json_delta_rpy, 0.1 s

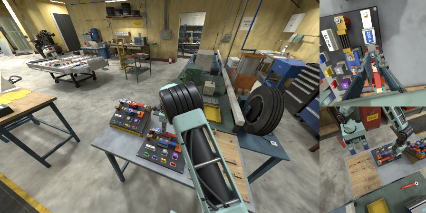R 506 336 88, 0 1 -100, 99 11 0, 12. Base. Camera 1 167 691, 75 30 -59, 37 -93 0

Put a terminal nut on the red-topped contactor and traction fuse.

{"arm": {"rotation": {"roll": -0.2, "pitch": 0.1, "yaw": -12.5}, "grip": 0.00}}
